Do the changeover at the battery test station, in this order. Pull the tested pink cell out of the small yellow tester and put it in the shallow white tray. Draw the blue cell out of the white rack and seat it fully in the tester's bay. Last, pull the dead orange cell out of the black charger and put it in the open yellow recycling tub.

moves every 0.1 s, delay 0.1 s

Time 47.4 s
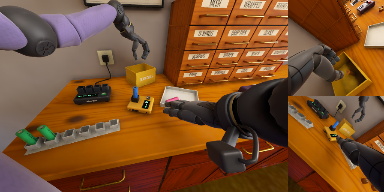C536 R525552288499600505474495596026t552588564i526630585m507630585e592490221 L496529382500600501414500449029t517482606i526438607m507438607e435501313

L499486492
L499492495
hold
hold
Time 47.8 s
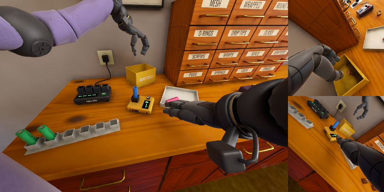C536 R525552288499600505474495596026t552588564i526630585m507630585e592490221 L496525380500600500414500449029t517482606i526438607m507438607e432501313

hold
hold
hold
hold
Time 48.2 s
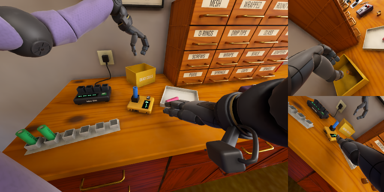C536 R525552288499600505474495596026t552588564i526630585m507630585e592490221 L495525380500600500414500449029t517482606i526438607m507438607e432501313

hold
hold
hold
hold
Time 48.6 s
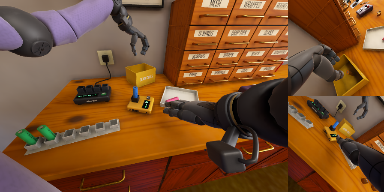C536 R525552288499600505474495596026t552588564i526630585m507630585e592490221 L496525380500600500414500449029t517482606i526438607m507438607e432501313

done
